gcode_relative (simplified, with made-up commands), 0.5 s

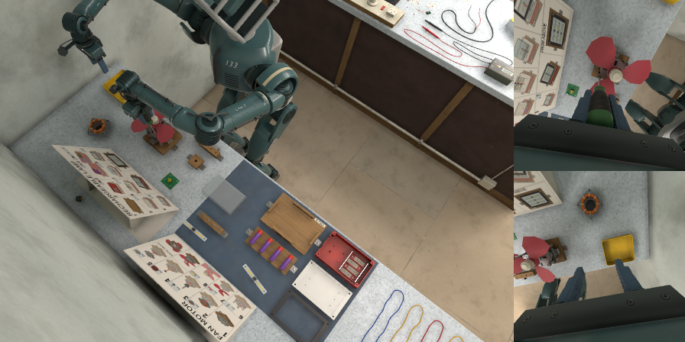R 472 -323 295, 1 0 -100, 18 -98 0, 56. L 454 -42 251, 0 0 -100, -96 -28 0, 29. Base. Camera 599 780 1422, -25 -31 -92, -77 64 0

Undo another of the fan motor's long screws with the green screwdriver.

T2 G91 G1 X-1.8 Y0.1 Z0.0 A-0.1 B0.2 C-64.6 S1.0
